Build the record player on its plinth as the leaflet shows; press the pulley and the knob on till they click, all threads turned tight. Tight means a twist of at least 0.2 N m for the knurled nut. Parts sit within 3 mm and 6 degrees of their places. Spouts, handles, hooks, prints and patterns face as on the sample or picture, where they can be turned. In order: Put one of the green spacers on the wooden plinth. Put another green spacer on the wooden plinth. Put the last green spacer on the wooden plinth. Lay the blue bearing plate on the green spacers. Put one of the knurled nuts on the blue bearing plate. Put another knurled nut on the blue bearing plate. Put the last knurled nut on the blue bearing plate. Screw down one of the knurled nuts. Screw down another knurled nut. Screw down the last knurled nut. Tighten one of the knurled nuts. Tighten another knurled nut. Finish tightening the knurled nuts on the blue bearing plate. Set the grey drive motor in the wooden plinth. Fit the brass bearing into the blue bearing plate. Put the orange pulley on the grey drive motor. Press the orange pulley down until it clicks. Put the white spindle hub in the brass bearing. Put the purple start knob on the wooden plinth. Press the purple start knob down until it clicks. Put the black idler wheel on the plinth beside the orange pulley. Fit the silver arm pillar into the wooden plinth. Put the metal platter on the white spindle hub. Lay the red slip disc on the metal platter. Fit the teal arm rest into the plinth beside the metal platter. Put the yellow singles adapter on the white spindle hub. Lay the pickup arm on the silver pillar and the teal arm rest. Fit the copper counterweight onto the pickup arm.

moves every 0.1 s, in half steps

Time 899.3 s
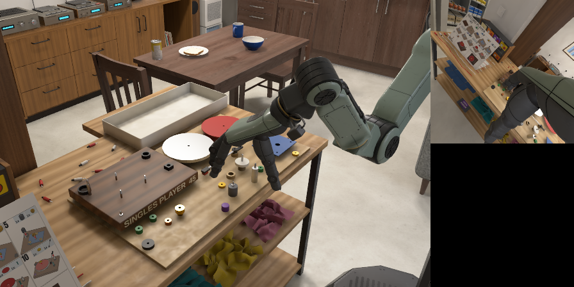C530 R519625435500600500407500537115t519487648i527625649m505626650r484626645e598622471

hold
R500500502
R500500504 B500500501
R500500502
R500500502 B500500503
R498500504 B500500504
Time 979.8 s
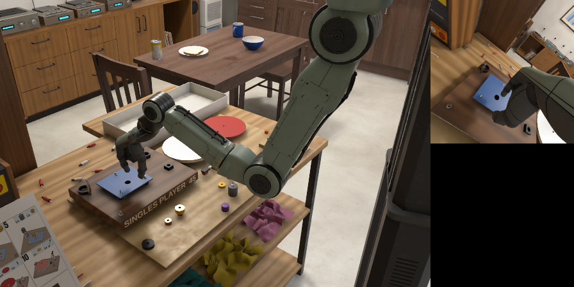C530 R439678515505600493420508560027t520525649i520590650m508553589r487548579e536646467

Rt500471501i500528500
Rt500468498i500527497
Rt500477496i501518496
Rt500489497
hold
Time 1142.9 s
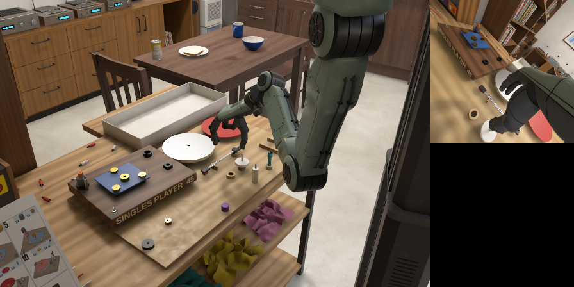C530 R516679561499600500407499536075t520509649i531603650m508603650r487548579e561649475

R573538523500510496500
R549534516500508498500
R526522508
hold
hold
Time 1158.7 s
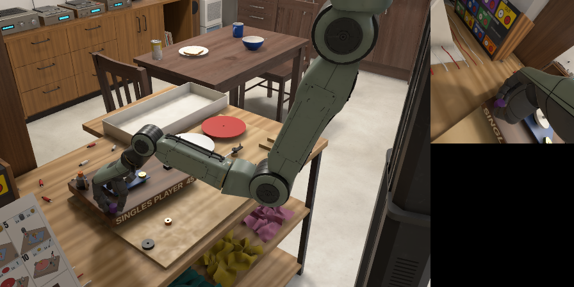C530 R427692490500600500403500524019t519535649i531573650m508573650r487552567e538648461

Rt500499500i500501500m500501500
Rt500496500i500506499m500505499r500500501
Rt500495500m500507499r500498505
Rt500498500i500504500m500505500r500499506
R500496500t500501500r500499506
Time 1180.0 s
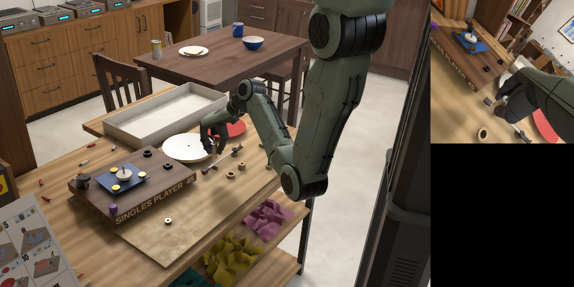C530 R498681554501600499412501547011t520538648i532569650m507567649r486552567e558650469

R400500527502506502500
R400500527500506502500
R400500527502506502500
R400500527502506502500
R400500527502506502500
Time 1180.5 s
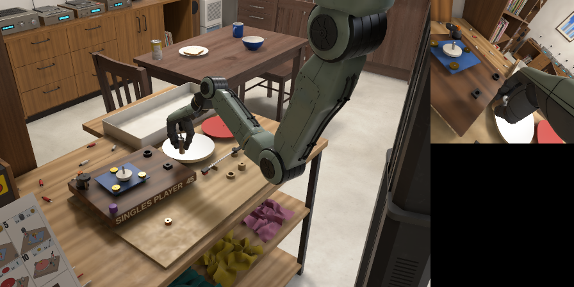C530 R469681561501600499414501552011t520538648i532569650m507567649r486552567e545645482

R400500527502504502500
R402500527502504502500
R406500525502506502500
R424500521
R447500514500502500500
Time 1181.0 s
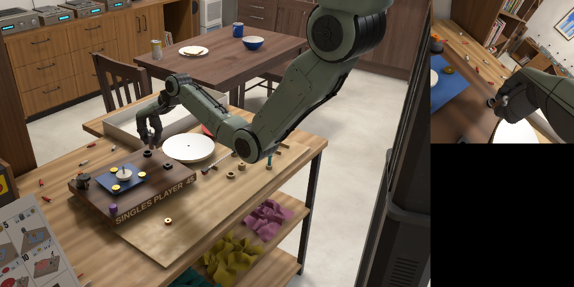C530 R443681567501600500417501555011t520538648i532569650m507567649r486552567e528636492

R473500508
hold
R504500500502500502500
hold
Ri497486495
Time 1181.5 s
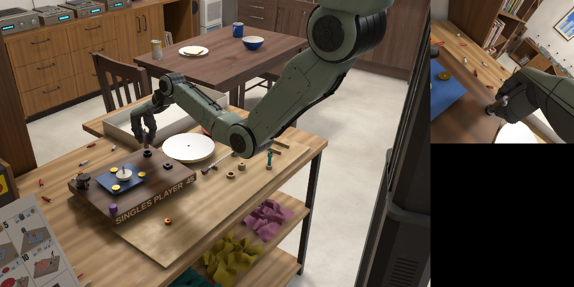C530 R440680568500600500417500556011t520538648i532569650m507567649r486552567e526634494

hold
hold
R500512500
R500524500500502500500
R500524500
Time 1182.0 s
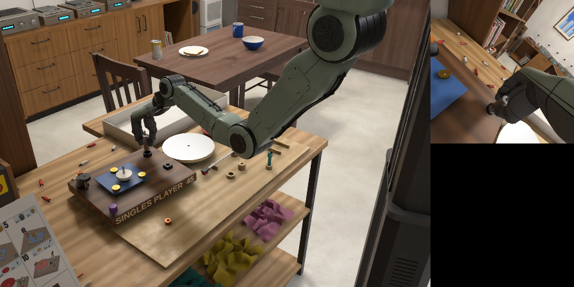C530 R440683568500600500417500556010t520538648i532569650m507567649r486552567e526635493

R500518500
R500516500
R500514500
hold
hold
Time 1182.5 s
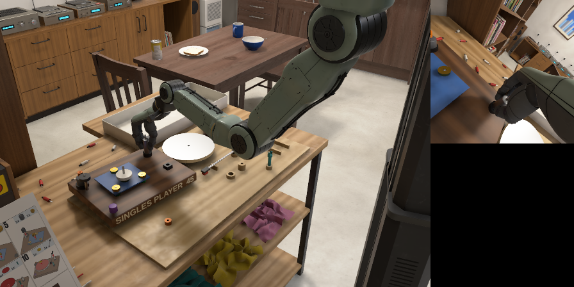C530 R440687568500600500417500556010t520538648i532568650m507567649r486552567e526635493

R500514500
R502520500i496486494m500492496
R502522500
R500524500
R500520500
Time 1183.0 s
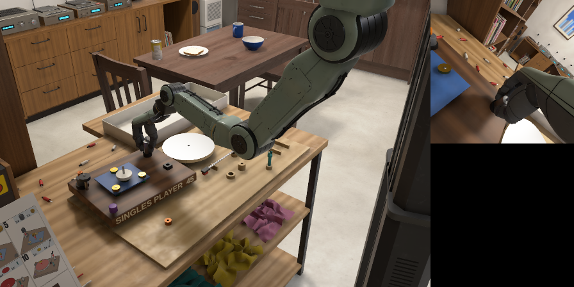C530 R440689568500600500417499556010t520538648i531568650m507567649r486552567e526635493

hold
hold
R502508498t501511497i498493498m500496499
R502502498t500499500i500499500m500499500
R500500500i500500499m500500499
Ri500500499m500501499
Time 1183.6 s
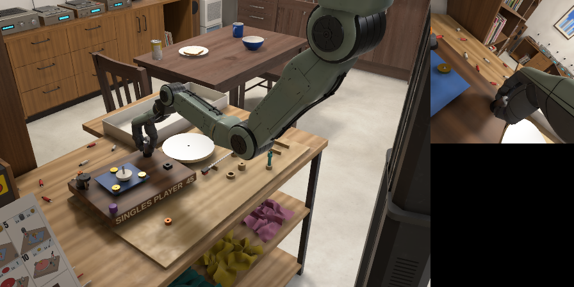C530 R440689569500600500417500556014t520536649i532570650m507568649r486552567e526635493

Rt500500499i500501500
Rt500499500m500502500
Rt500495500i499505500m500506500r500500501
R500496498i499509499m500510500r500498505
R500480498t500498500m501508501r500499506
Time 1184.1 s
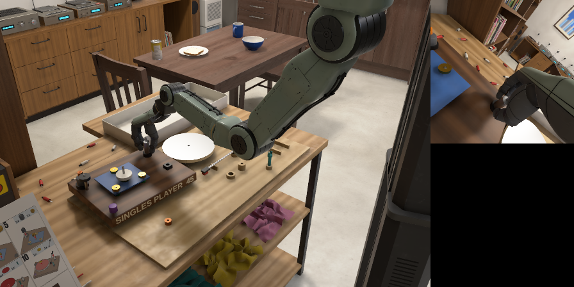C530 R440688568500600500417500556026t519531648i531577649m507576649r486551571e527635493

R500462500t500501500i500503500m501504501r500499506
R500454502t500503500m501500501r500499506
R500452500r500498505
R500454500r500498504
R500456500
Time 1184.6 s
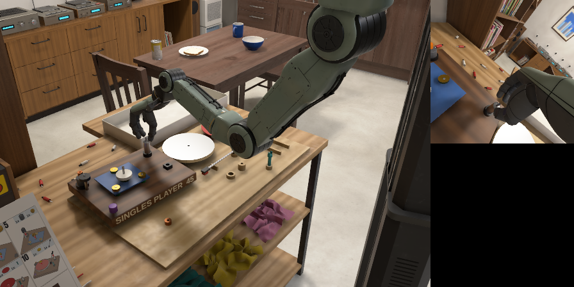C530 R440676568500600500417500556025t520534648i531578650m508578650r487548579e526634494

R494462504
R487470509
R481486513
R479500515
R485512509
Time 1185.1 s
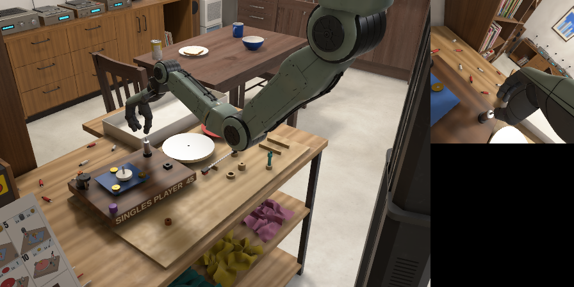C530 R436671571500600500417500556024t520534648i531578650m508578650r487548579e522631497

R496516504
R500520498
R500518498
R500520500
R500520500
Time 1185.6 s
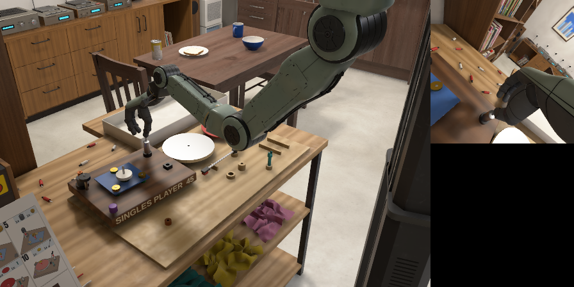C530 R435675571500600500417500556024t520534648i531578650m508578650r487548579e522630497

R502522500
hold
Rt500499501
hold
R500518500t500496501i500503500m500503500
R500510498t500494501i500504500m500504500
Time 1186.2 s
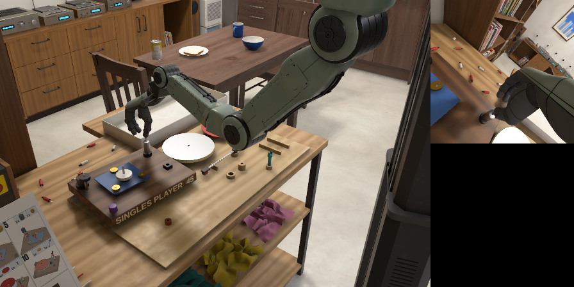C530 R435675571500600500417500556024t520535648i531579650m508578650r487548579e521630497

R502498500t500493501m500504500
R508486503494508502500t500493501
R516478503488518503500t500495501
R526486506480528505500t500500499
R533502508474536504500t500502499
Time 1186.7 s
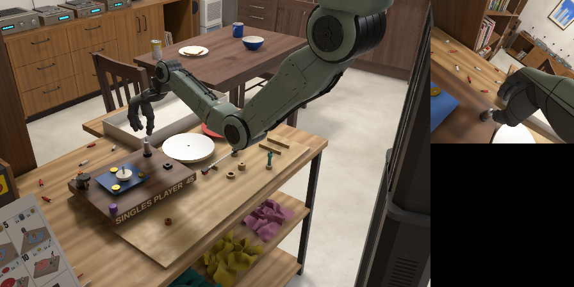C530 R439672572498600491425505566035t519528649i531582650m508582650r487548579e523630499

R535512511472540504500
R537514511472542504500
R535512509474542504500
R536510507476542502500
R536512507476540502500
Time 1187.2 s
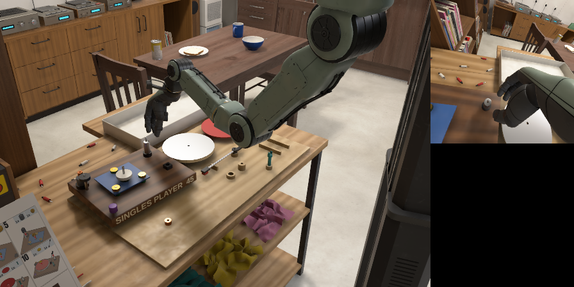C530 R448675573485594468456523587034t519529648i531582650m508582650r487548579e526631501

R536512507478540502500
R536512507478540500500
R534512506478540500500
R534512506480542501500
R536512505482542499500
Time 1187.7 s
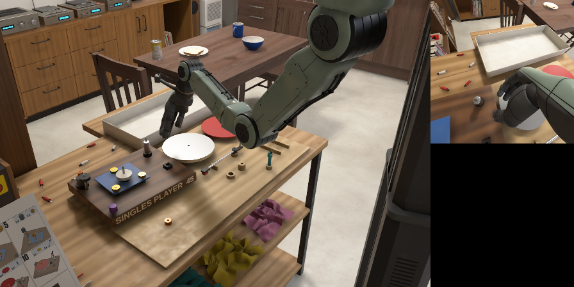C530 R457678575468585458492542591034t519529648i531582650m508582650r487548579e531632502

R536512503482542499500
R536512503482544499500
R536510505482544497500
R536510505482544497500
R536512503482546497500
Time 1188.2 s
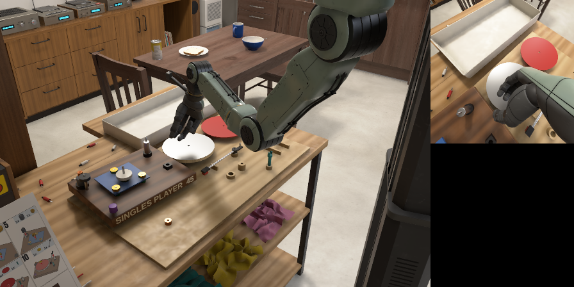C530 R467681576452579461530556577034t519529648i531582650m508582650r487548579e534634501

R536514501484548497500
R536512501484548495500
R538512501486550495500
R536510503486550493500
R536512501486550493500
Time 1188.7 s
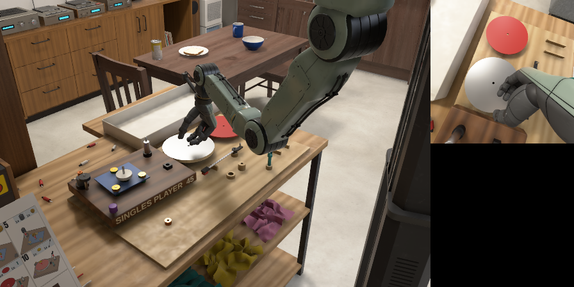C530 R476684577440576477563564545034t519529648i531582650m508582650r487548579e537635500

R536510501488552493500
R536512501491552491500
R534510500491550491500
R534510498491550491500
R534512500493552489500
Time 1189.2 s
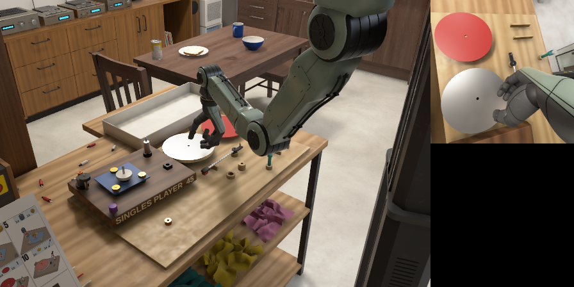C530 R486687578439580500579561503034t519529648i531582650m508582650r487548579e538636499

R534512500493552487500
R532510500495550488500
R530508500497548490500
R524508500497540490500
R518506501497528492500
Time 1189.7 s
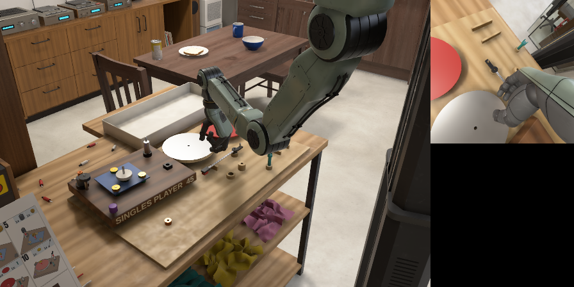C530 R496690579453586522577552463034t519529648i531582650m508582650r487548579e538636500

R508502501498514496500
R502500500
hold
hold
R492520495498506498500
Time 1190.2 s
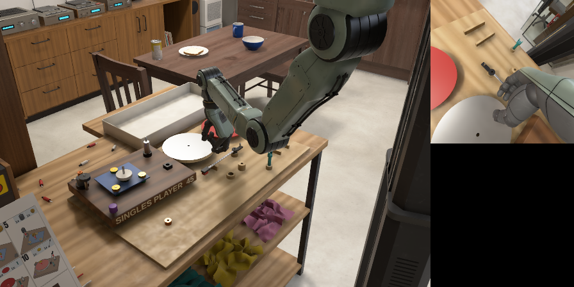C530 R497691580457587525576550457034t519529648i531582650m508582650r487548579e538635500

R485538491496514496500
R480538495498514498500
R480526501502510502500
R484514503506506506500
R487502507507502511500
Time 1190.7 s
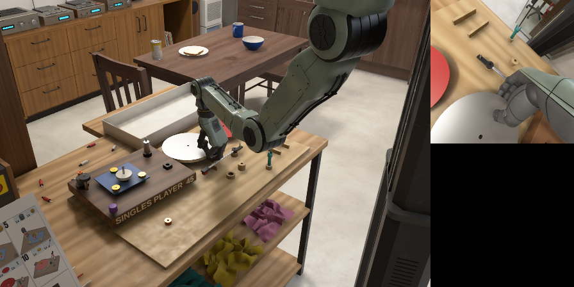C530 R492699579458586529570551450035t519529648i531583650m508584650r487548579e536634501

R489498507509500513500
R491498507509498513500m500498499
R492498505509498513500i499498500m500497499
R494498506509500513500m499496499
R496498506507500511500i499497500
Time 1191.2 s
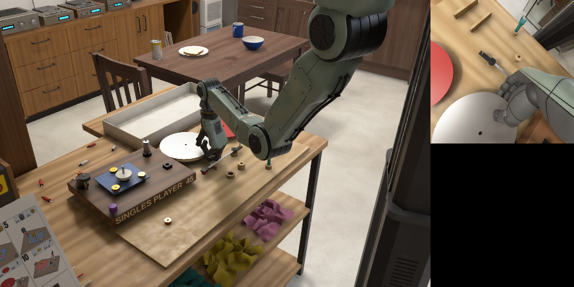C530 R491698580449579535564562455035t519529648i531584650m508584650r487548579e539638497

R496498504507500511500
R494498504507500511500m500496500
R494498504507498509500
R496500504507498509500m500496499
R496498504507500511500i500497500
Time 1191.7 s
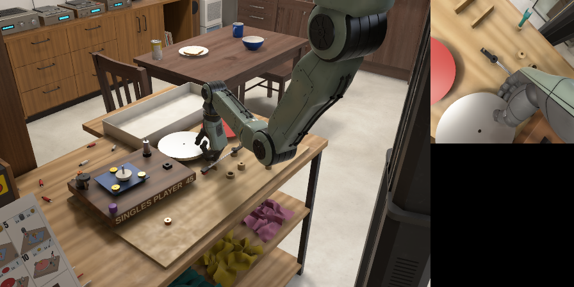C530 R489698581443572539559569459033t519529648i530582650m508582650r487548579e542640493

R496496506511500517500m501497499
R494498506515500521500
R494498506515500519500i500499499
R494500504513500515500
R498502500507500509500i500500499
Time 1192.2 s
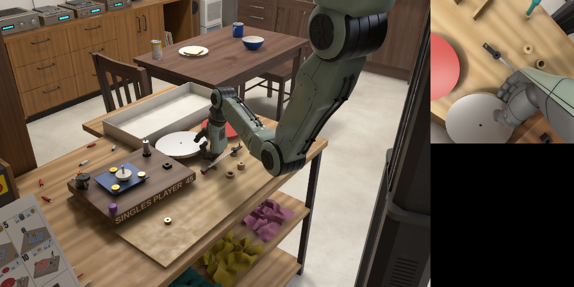C530 R488697582433558547548581467031t519529648i530580649m509580649r487548579e547644486

R502506498i500502500
R502508500m500501500
R498508502m500502500
R487506509
R477504514
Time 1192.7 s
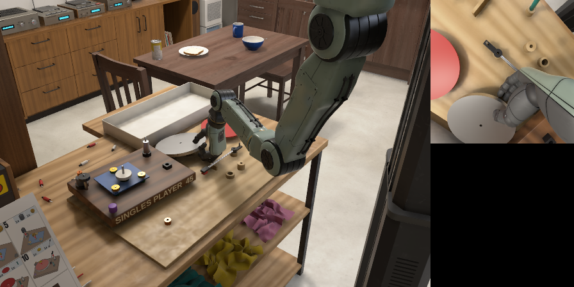C530 R486698584433558547547582467033t519530648i530582649m509581649r487548579e547644487

R475500518m499501500
R479498515
R485496509
R492494505
R496492502
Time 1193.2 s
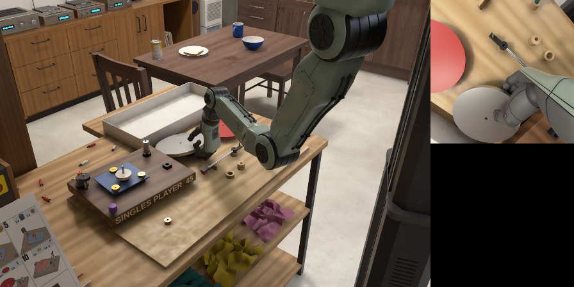C530 R482697587433558547547582467033t519530648i530582649m508582649r487548579e544642491

R498490502
R500492502
hold
Ri500499500m501499500
hold
Rt500501500i500501500m501500500
Rt500504500m500501500
Rm499500500
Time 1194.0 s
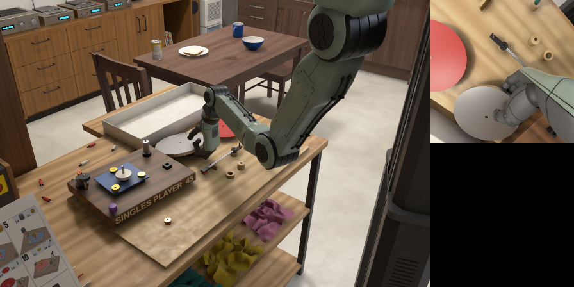C530 R481696587433558547547582467034t520531648i531584650m509584650r487548579e544642491

Rt500503500
Rt500503500
hold
R500498498t500503500
hold
Rt500502501
Rt500502501
Rt500503500
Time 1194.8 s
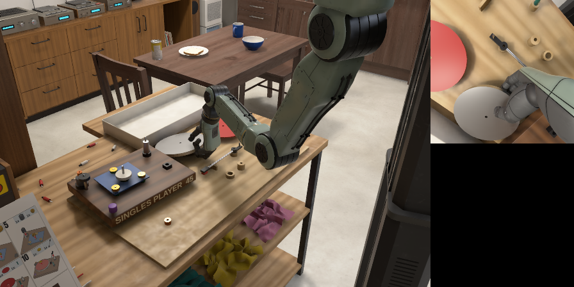C530 R482696587433558547547582467028t520537649i531585650m508584650r487548579e544642491

Rt500505500
R500498500t499505500
Rt499504500
Rt500505500
Rt500505500
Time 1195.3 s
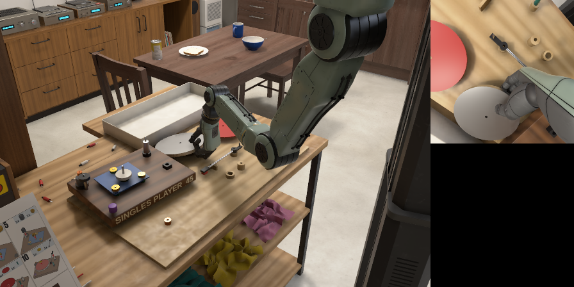C530 R482696587433558547547582467021t519544649i531585650m508584650r487548579e544642491

Rt500505500
Rt500505500
Rt501509496i500495499m500494498r500500499
Rt503522489i499487497m500487495r500500497
Rt505534481i498480494m499480492r500500496
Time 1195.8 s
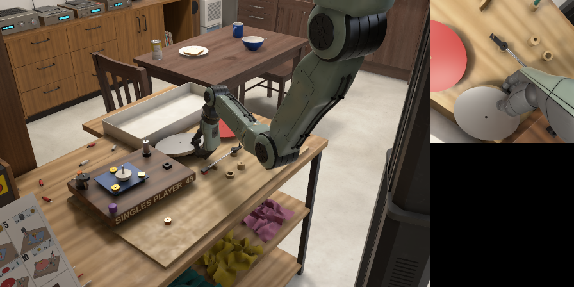C530 R481696587433558547547582467008t520555646i531583650m508583650r487548578e544642491

R500496500502500502500t505533480i497479493m499479491
R502494498507500511500t505532481r500500497
R504494496515500521500r500500497
R506492494518500527500r500500497
R508490495520500529500r500501497
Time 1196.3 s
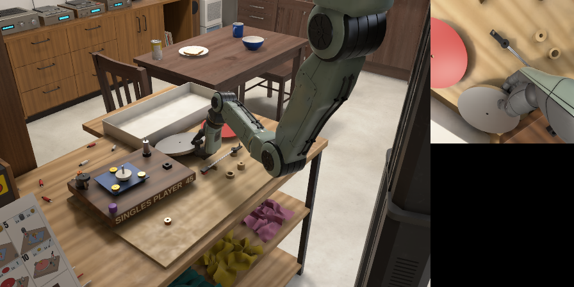C530 R482695587426543551536590475005t520556646i530581649m508581649r487548573e549645485

R508486495522500530500
R506480494522500532500i498481495r500501497
R506472494522500532500
R506470494524500532500
R506460496524500532500t505534480m499482494r500501498
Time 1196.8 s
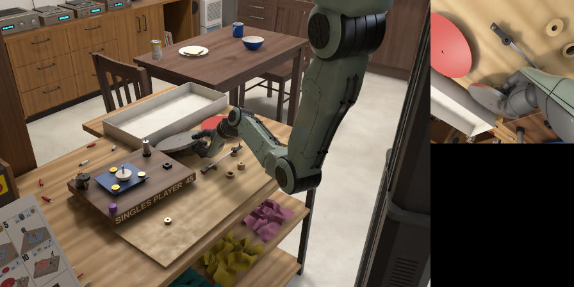C530 R482689586418511557509599494007t521554647i530580649m508580648r487550569e557649472

R504452496524500534500
R502444500524500534500t505537478i499483495m500483494r500502499
R502446500524500534500
R502452498522500530500
R504460498520500525500
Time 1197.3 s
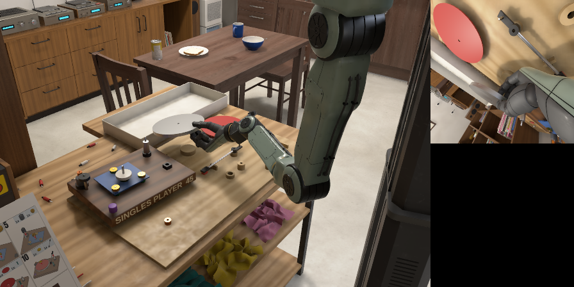C530 R483676586420478556482598512008t521553647i531580649m509581648r486552568e560651466

R502474498513500517500
hold
hold
R498494500504500506500
R498492498506500506500
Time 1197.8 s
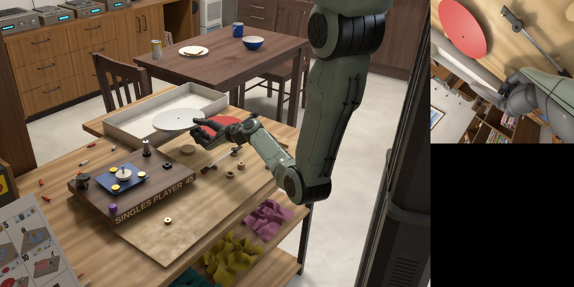C530 R483673586422471555476596516008t521553647i531580649m509581648r486552568e561651465

R500492498506500506500
hold
Rt504538477i498484495
R498494498504500506500
hold
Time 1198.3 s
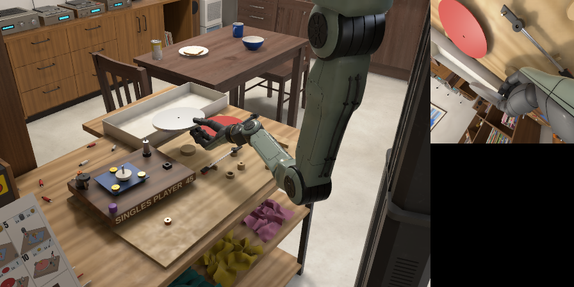C530 R483673586422470555475595517008t521553647i531580648m509581648r486552568e561651465

R493488487506496506500
R482480467506490506500
R468478442506486506500
R456482419506480506500
R450486408506476506500
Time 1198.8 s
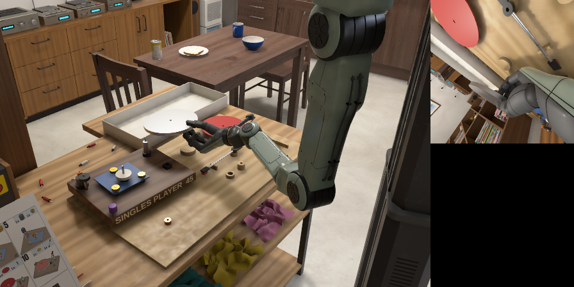C530 R477671574417468546472595516008t520553647i531580648m509581648r486552568e562652459

R450490408505476508500
R450494410505476508500
R450494410505474508500
R450496408503474508500
R450494408503476508500
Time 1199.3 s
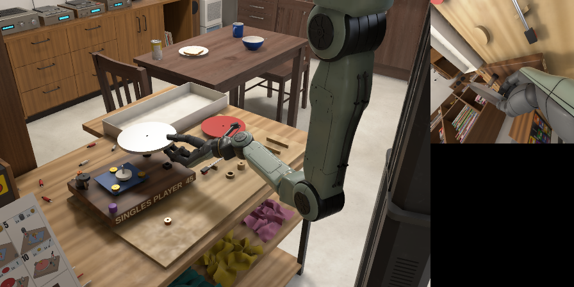C530 R463670547410465526467594510008t520553647i531580648m509581648r486552568e566652451

R448498408503476508500
R450502412503476510500
R457508423503478508500
R468512442503484508500
R480510465502490506500
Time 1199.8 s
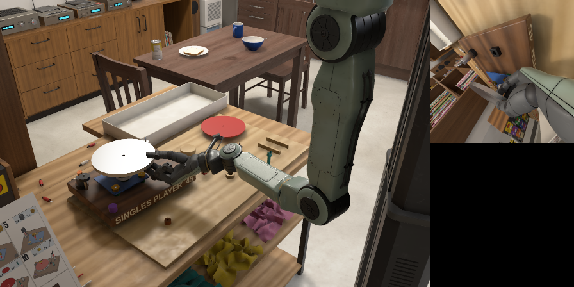C530 R450672524408462507462592504008t521553647i531580648m509581648r486552568e568652449

R493504485
hold
hold
hold
R500492500499500508500
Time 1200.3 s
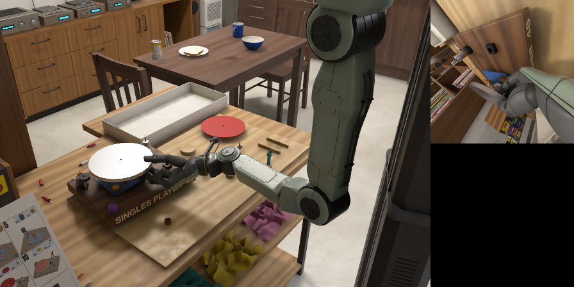C530 R449674523408462506463593503008t521553647i531580648m509581648r486552568e568652449

R500494500
R500504500497500508500
R500512500
R500514500500498506500
R498508500500498504500
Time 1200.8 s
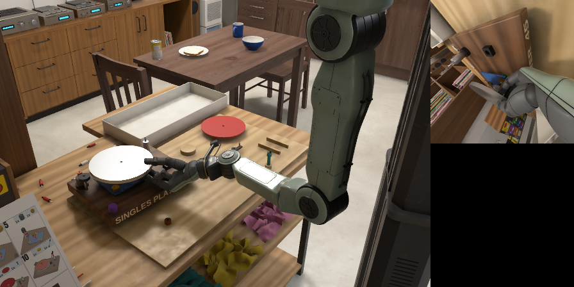C530 R449677523408461506461592501008t520553647i531580648m509581648r486552568e567652450

R498498498498500494500t505539476i498484496m498482495
R498492498499500484500
R496492498499500480500
R496494498497500482500
R498496500499500490500
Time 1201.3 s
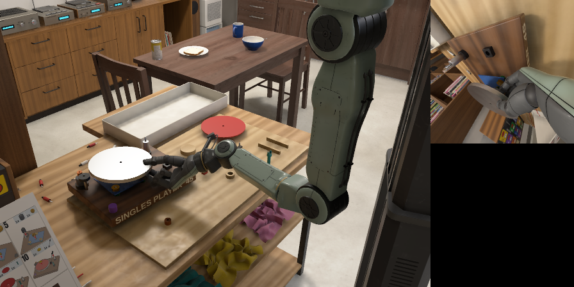C530 R449676523403476507476597500006t520555646i531581649m507580649r486552568e567652450

Rt504536478i498482495
hold
hold
R498496498501498510500
R500492498501498516500
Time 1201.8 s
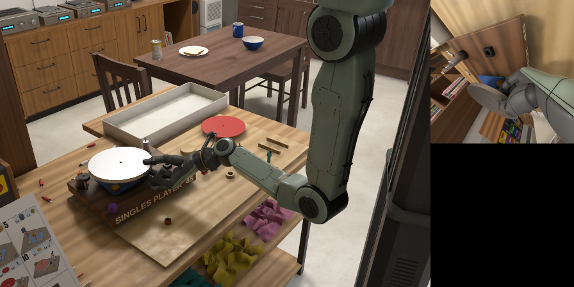C530 R448676523403475506475597500007t520555646i531581649m507581649r486552568e567652450

R502490498501500518500
R502488498501500520500
R502486500503500520500
R502484502503500518500
R502488500501500514500
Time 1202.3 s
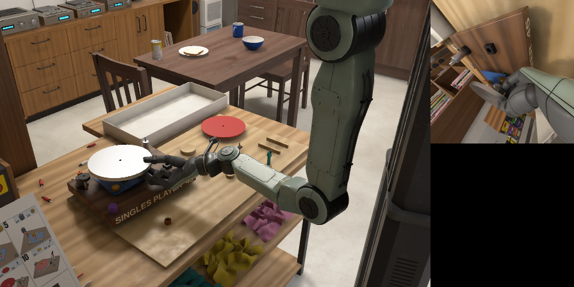C530 R449674523408462506462593501008t520554647i531581649m507581649r486552568e567652450

hold
hold
hold
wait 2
R502492498
R502490498
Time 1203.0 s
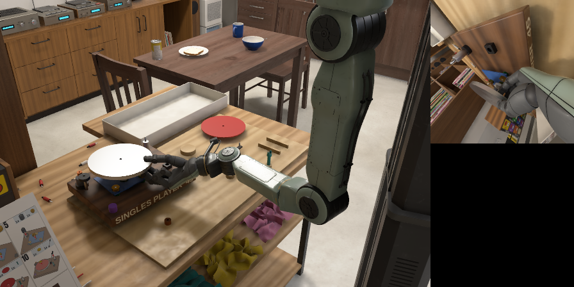C530 R449674523408461506461592501008t520554647i531581649m507581649r486552568e567652449

hold
hold
hold
R498502498504502504500
R498510496506504500500
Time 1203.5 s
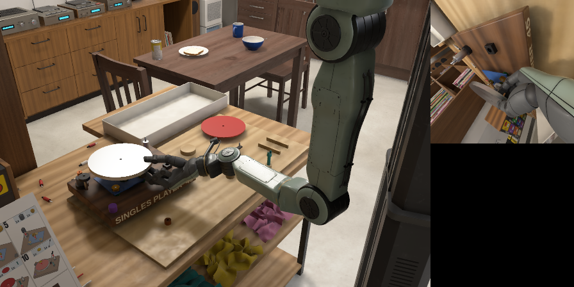C530 R449675523408462506462592503008t520554647i531581649m507581649r486552568e567652449

R500512496
R500506498502500502500
R498498500500500494500
R496490498499500486500
R496486498499500482500
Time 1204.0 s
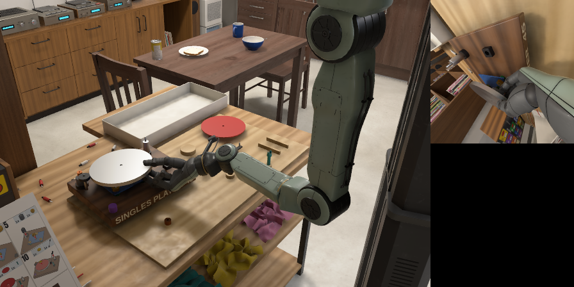C530 R449677522404473507474596503008t520554647i531581649m507581649r486552568e568652449

R496488500499500484500
R498490500498500494500t503538477i498483495
R498492500500500502500
hold
hold
